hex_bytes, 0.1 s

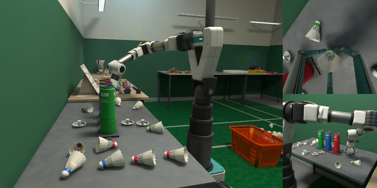R -262 343 1239, -35 90 -26, 72 44 53, 25, tips 0 -19 198, 17 9 198, -16 9 198. Base. Camera 374, 0 20 98, 100 -2 0

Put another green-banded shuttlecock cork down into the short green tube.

7EC7927327D3818834F3E8008148027F27F98078207F4805800800800
